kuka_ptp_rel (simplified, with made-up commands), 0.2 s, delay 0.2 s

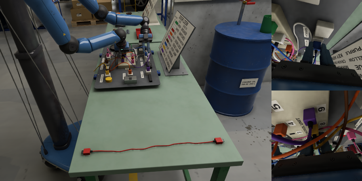R joints -37 12 80 29 -72 -58, 425 167 76, 0 57 -82, -100 0 0, 23. L joints 13 32 48 36 -90 -106, 596 200 77, 0 -61 -79, 100 0 0, 23. Torso joints 830. Base. Camera 478 -1109 634, 2 83 -56, 100 -5 -4

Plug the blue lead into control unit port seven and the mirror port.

R: PTP_REL {A1 -0.01, A2 0.07, A3 -0.12, A4 -0.01, A5 0.02, A6 0.00}
R: GRIP(37.9)
L: PTP_REL {A1 0.03, A2 0.11, A3 -0.23, A4 0.01, A5 0.07, A6 -0.08}
L: GRIP(36.8)
